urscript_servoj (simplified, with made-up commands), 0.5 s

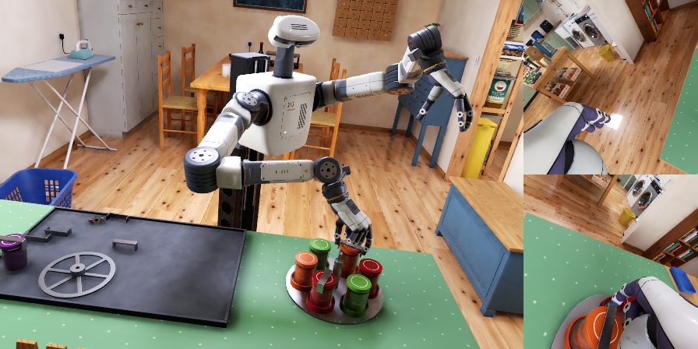R joints 59 64 -61 112 54 -67 42, 564 -288 92, 0 0 -100, 99 10 0, 39, tips 13 10 124, 18 83 125, 6 45 63, -10 43 56, -22 42 51. L joints 110 6 -71 65 68 -98 54, 630 -19 414, 0 0 -100, -100 0 0, 96, tips 15 12 123, 21 -106 124, 4 -106 125, -13 -107 122, -28 -104 102. Torso joints 616. Base. Camera 919 -1146 684, -57 71 -42, 75 65 9
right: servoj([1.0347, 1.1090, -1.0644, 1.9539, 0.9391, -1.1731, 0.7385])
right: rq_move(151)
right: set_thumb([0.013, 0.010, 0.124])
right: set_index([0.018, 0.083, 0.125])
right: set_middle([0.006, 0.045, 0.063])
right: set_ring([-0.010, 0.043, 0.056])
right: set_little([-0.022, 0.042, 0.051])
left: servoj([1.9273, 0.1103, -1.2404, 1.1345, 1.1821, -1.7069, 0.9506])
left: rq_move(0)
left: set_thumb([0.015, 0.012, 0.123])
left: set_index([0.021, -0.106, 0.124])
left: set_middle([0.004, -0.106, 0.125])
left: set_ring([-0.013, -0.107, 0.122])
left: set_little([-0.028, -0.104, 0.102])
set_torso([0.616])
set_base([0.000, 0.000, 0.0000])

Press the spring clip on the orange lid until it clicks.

right: servoj([1.0301, 1.1089, -1.0649, 1.9539, 0.9390, -1.1718, 0.7383])
right: rq_move(192)
right: set_thumb([0.018, 0.048, 0.115])
right: set_index([0.019, 0.046, 0.116])
right: set_little([-0.021, 0.041, 0.051])
left: servoj([1.9266, 0.1118, -1.2404, 1.1393, 1.1817, -1.7075, 0.9534])
